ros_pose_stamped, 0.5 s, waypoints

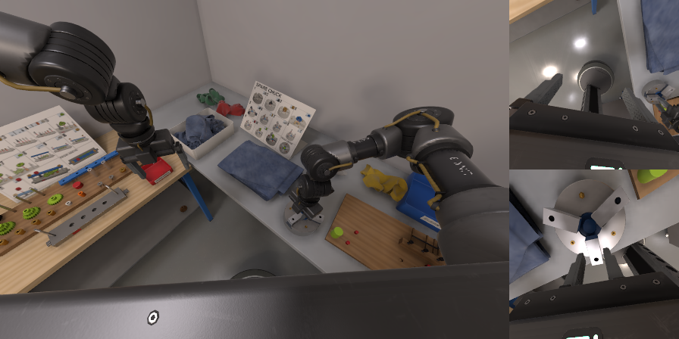R 375 -192 126, 0 0 -100, -86 -51 0, 34. L 431 238 369, 0 0 -100, 22 -97 0, 110. Base. Camera 124 -4 760, 60 -3 -80, -6 -100 0
right_pose: {position: {x: 0.3749, y: -0.1924, z: 0.1264}, orientation: {x: -0.870, y: 0.494, z: -0.001, w: 0.001}}
right_gripper: {position: 0.0337}
left_pose: {position: {x: 0.4309, y: 0.2383, z: 0.3690}, orientation: {x: 0.994, y: 0.112, z: -0.001, w: 0.002}}
left_gripper: {position: 0.1100}
base: {forward: 0.0000, left: 0.0000, turn_left: 0.000}

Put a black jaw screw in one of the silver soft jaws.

right_pose: {position: {x: 0.4008, y: -0.2648, z: 0.1408}, orientation: {x: -0.880, y: 0.475, z: -0.002, w: 0.001}}
left_pose: {position: {x: 0.4310, y: 0.2381, z: 0.3690}, orientation: {x: 0.994, y: 0.112, z: -0.001, w: 0.001}}
